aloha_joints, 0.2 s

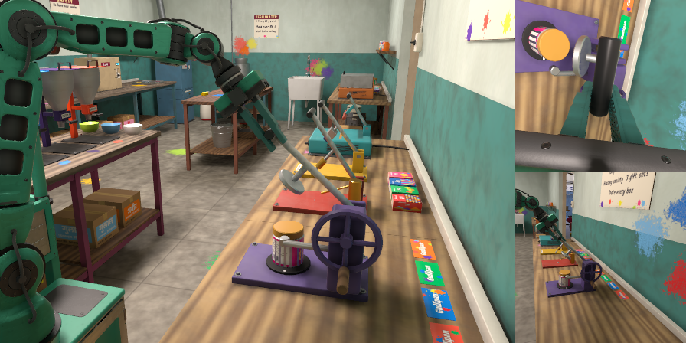R joints -73 8 -16 94 46 46 -74, 729 320 362, 62 0 -79, 79 0 62, 23. Camera 921 -630 587, -23 93 -29, 97 25 0
[-1.278, 0.139, -0.276, 1.635, 0.800, 0.800, -1.300, 0.18]

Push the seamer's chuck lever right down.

[-1.263, 0.116, -0.237, 1.729, 0.731, 0.822, -1.196, 0.16]
